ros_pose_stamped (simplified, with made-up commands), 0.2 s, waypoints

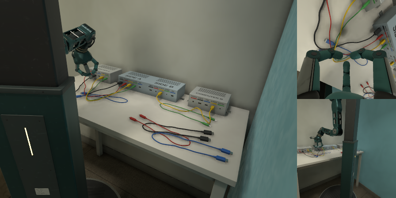R 355 -54 113, 24 -23 -94, -21 -96 17, 22, tips 0 -19 137, 16 9 136, -17 10 136. Base. Camera -635 -320 454, 90 -5 -43, -3 -100 5
pose: {position: {x: 0.3552, y: -0.0536, z: 0.1132}, orientation: {x: 0.981, y: -0.095, z: 0.134, w: 0.102}}
gripper: {position: 0.0216}
thumb: {thumb_x: 0.0000, thumb_y: -0.0191, thumb_z: 0.1365}
index: {index_x: 0.0165, index_y: 0.0095, index_z: 0.1362}
middle: {middle_x: -0.0167, middle_y: 0.0096, middle_z: 0.1362}
base: {forward: 0.0000, left: 0.0000, turn_left: 0.000}

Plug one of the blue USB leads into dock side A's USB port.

pose: {position: {x: 0.3457, y: -0.0540, z: 0.1155}, orientation: {x: 0.981, y: -0.098, z: 0.130, w: 0.103}}
gripper: {position: 0.0214}
thumb: {thumb_x: 0.0000, thumb_y: -0.0192, thumb_z: 0.1366}
index: {index_x: 0.0164, index_y: 0.0091, index_z: 0.1360}
middle: {middle_x: -0.0167, middle_y: 0.0092, middle_z: 0.1361}
